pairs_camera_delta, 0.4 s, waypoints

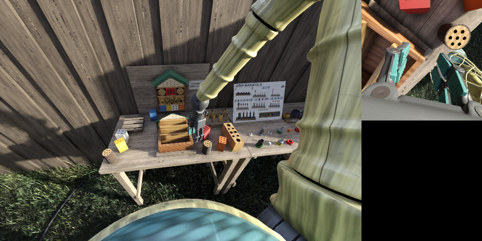R 83 85 707, -1 75 66, 49 58 -65, 54. Base. Camera 669, 0 -74 -67

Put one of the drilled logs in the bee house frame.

position x=+76 y=+24 z=-14 rotation rx=+0.0 ry=-10.5 rz=-10.0 grip=+9 | base forward=+0 left=+0 turn_left=+0.0
